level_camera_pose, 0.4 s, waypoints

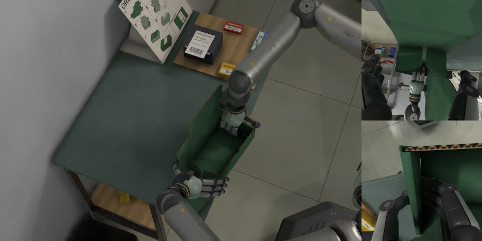R 107 1548 884, -2 100 8, -55 6 -83, 3, tips 0 -16 143, 23 6 144, 0 5 145, -23 4 144. L -12 1501 681, 39 64 67, -87 2 49, 126, tips 0 90 136, 23 -88 138, 0 -89 138, -23 -88 137. Base. Camera 2371, -4 86 51, 100 5 0
R527887471498600508445506417003t500500500i500500500m500500500r500500500 L497875420539564567413502549126t500500500i500500500m500500500r500500500 B500500500

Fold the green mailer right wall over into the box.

R527890471498600508445506417000t500523488i500491496m500488494r500489495 L496869409539556573411502546126t500490506i500509505m500508505r500507505
